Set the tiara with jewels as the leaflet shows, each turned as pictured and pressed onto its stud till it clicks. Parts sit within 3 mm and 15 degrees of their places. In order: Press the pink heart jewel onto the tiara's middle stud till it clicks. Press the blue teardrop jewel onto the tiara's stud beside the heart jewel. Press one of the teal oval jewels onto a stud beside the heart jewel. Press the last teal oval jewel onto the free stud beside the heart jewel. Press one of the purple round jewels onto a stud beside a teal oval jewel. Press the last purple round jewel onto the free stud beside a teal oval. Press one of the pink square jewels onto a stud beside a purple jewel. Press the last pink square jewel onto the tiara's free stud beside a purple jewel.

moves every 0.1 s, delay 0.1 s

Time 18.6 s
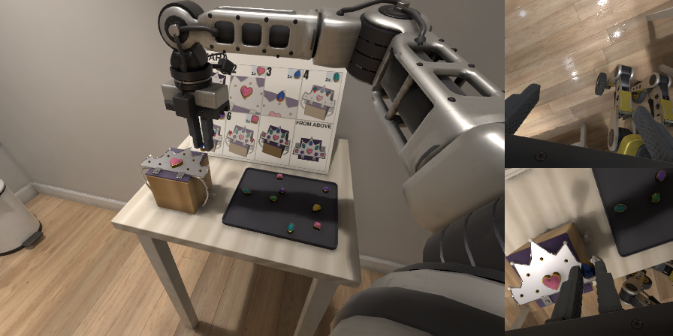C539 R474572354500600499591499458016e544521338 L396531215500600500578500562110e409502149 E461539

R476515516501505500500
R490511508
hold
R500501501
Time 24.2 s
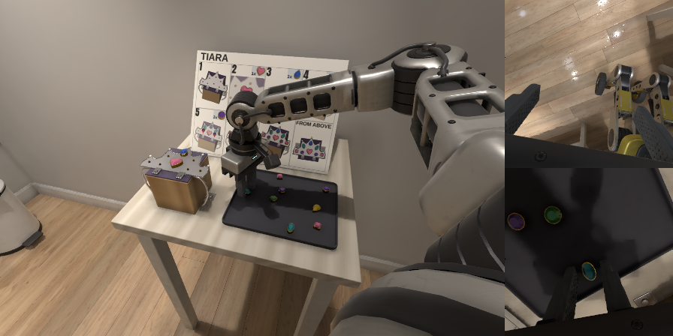C539 R498608355500600500439500421027e565533336 L396531215500600500578500562110e409502149 E461539

R500500500500500500479
hold
hold
hold
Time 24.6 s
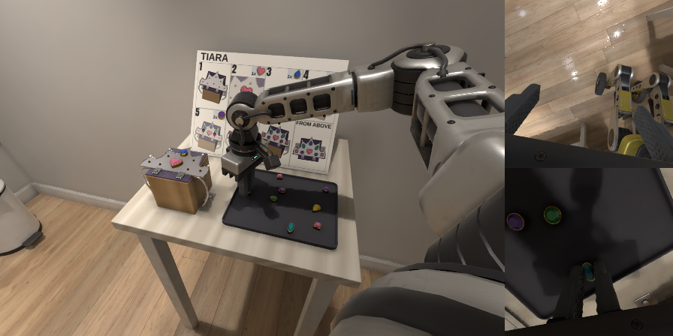C539 R498608355500600500439500421014e565533336 L396531215500600500578500562110e409502149 E461539

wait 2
R499486500500498500500
R498472500500493500500
R494457500500479500500
R490450500500464500500
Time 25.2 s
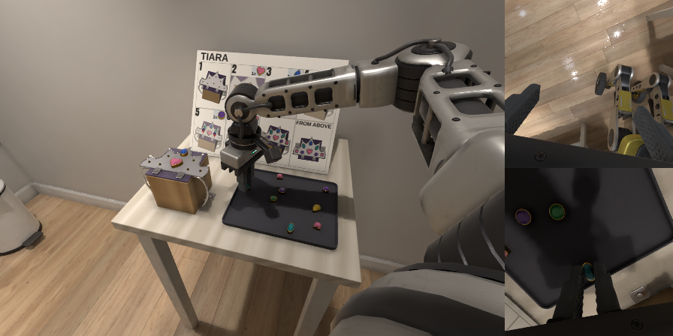C539 R498602355500600500443500418014e566531336 L396531215500600500578500562110e409502149 E461539

R485450500500457500500
R481456500500456500500e483482502
R475463500500455500500
R469469501500455500500
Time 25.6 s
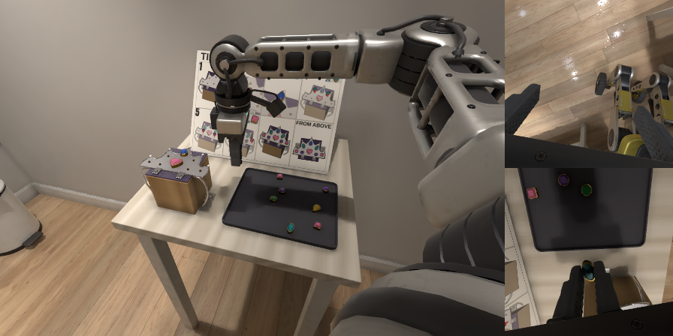C539 R492582355500600500497500400014e562524336 L396531215500600500578500562110e409502149 E461539

R460481501500455500500
R454494500500457500500
R461506500500467500500
R475513500500479500500
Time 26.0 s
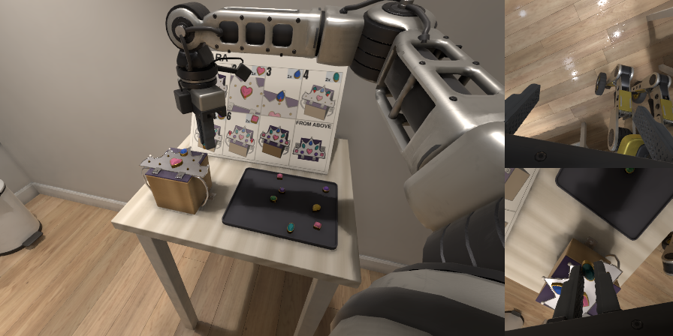C539 R476573356500600500559500419014e546521338 L396531215500600500578500562110e409502149 E461539

R488510501501490501500
hold
R500500500500499500500
hold
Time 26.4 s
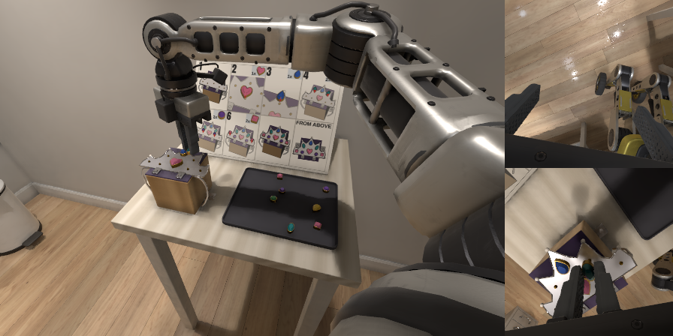C539 R469577356500600500574501433014e539522338 L396531215500600500578500562110e409502149 E461539

hold
R500506500500502500500
R500512499
R501512500
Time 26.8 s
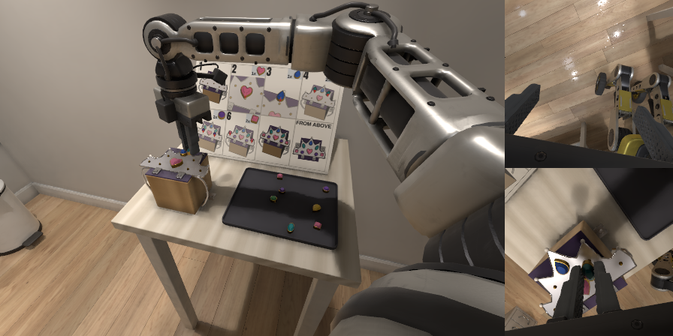C539 R469577356500600500574500432014e539523338 L396531215500600500578500562110e409502149 E461539

R501508500
R500506500
R500506500
R500506500
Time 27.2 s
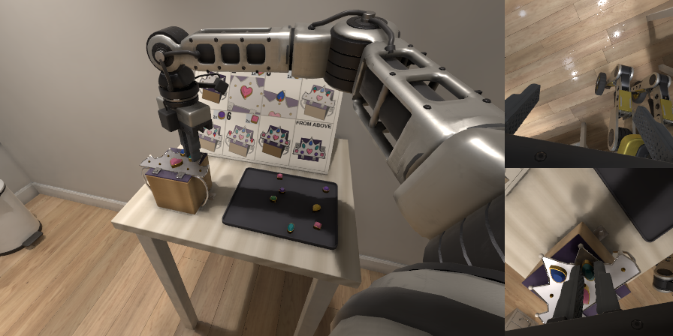C539 R469581356500600500573500432014e539524339 L396531215500600500578500562110e409502149 E461539

R500505500
R500505500
hold
hold
R500502500e501496499
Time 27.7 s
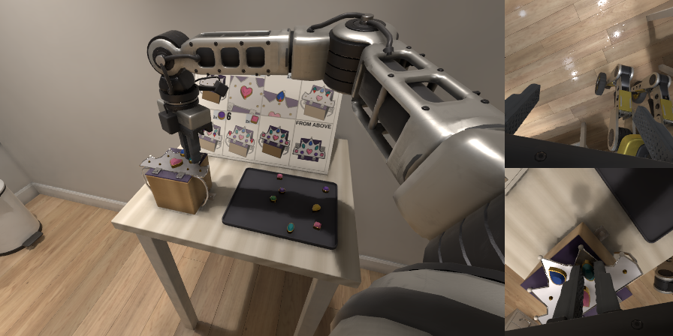C539 R469582356500600500573500432014e539525339 L396531215500600500578500562110e409502149 E461539

R500500500e501495499
R500499500e499499500
hold
hold
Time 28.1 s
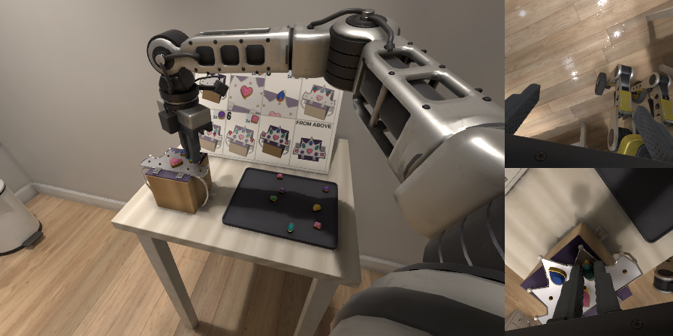C539 R469582356500600500573500432014e539524339 L396531215500600500578500562110e409502149 E461539

hold
R500500500500500500514
R500500500500500500506
hold
R500501500
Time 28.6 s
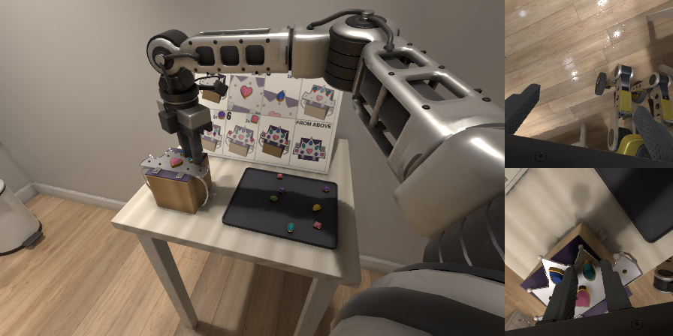C539 R469582356500600500573500432020e539524339 L396531215500600500578500562110e409502149 E461539

hold
hold
hold
hold
R500492500
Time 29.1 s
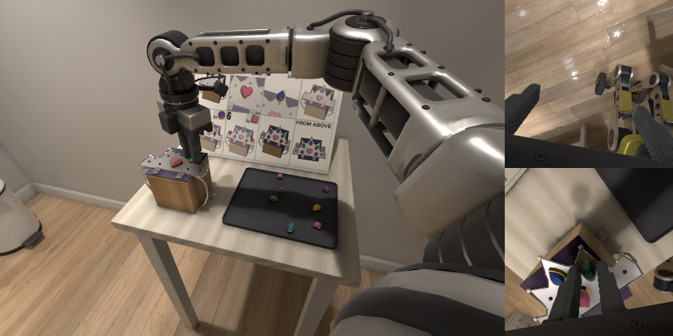C539 R469583356500600500573500432020e539524339 L396531215500600500578500562110e409502149 E461539

R502485499
R508481495500499500500
R519484490500497500507
R533491484500494500500
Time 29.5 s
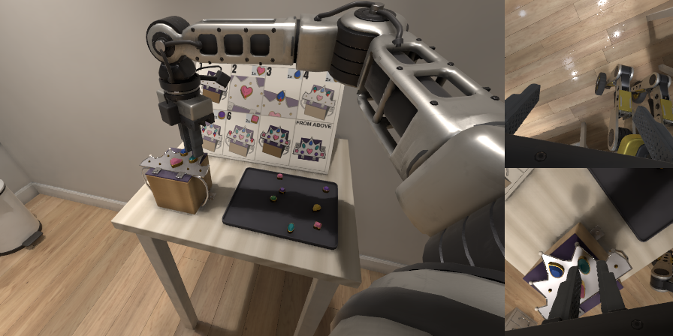C539 R471576354500600500574500433020e541522338 L396531215500600500578500562110e409502149 E461539

R544500478500491500500
R548506475500488500500
R549510474499487500500
R548515475499486500500e548510487
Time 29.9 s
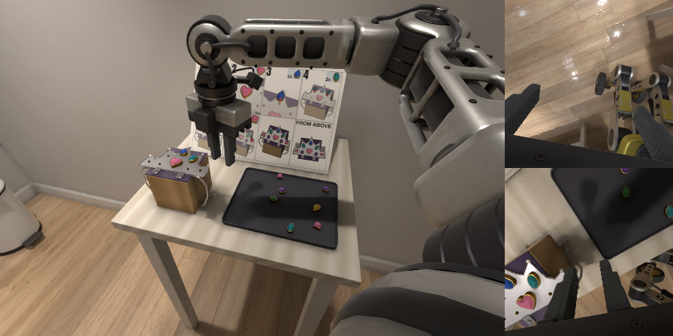C539 R490577345500600501583501444027e559523337 L396531215500600500578500562110e409502149 E461539

R547519475499486499500e546511484
R546523476500486499500
R544527477500487499500
R539533480499488500500
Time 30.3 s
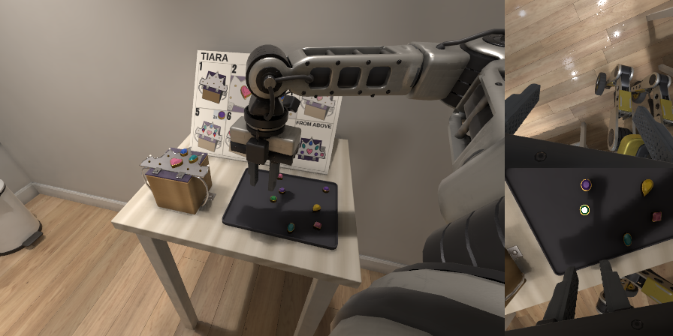C539 R510585334500600501593501462027e580528330 L396531215500600500578500562110e409502149 E461539

R533537482499490500500
R524532487499492499500
R513523493500495499500
R505513498500498500500
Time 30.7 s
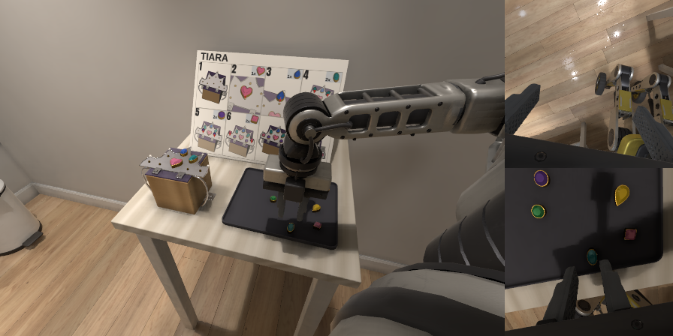C539 R522599328500600500597500475027e593535321 L396531215500600500578500562110e409502149 E461539

hold
hold
hold
R500506501500501500500
R499512501500502500500
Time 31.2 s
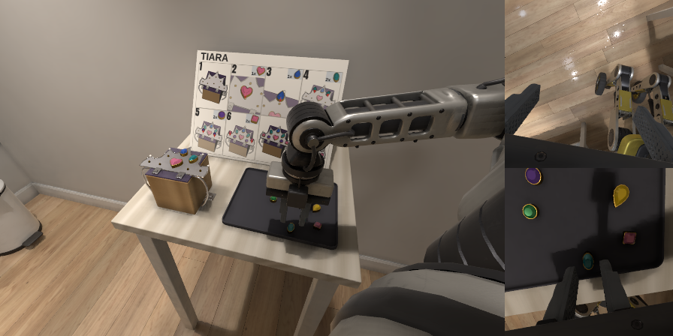C539 R523601327500600500597500476027e594536320 L396531215500600500578500562110e409502149 E461539

R499515500
R500513500
R501509500
R500504501
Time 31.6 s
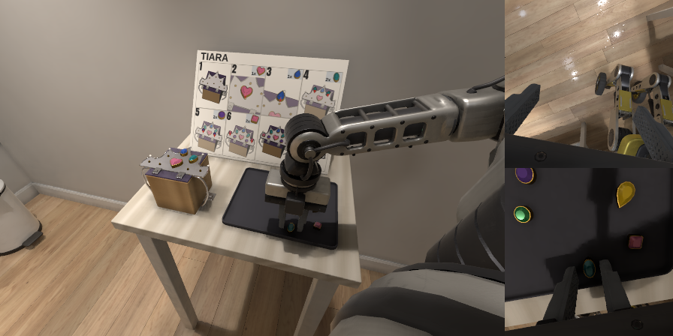C539 R523607327500600500597500475027e593536321 L396531215500600500578500562110e409502149 E461539

hold
R500501500
R500501500500500500480
R500500500
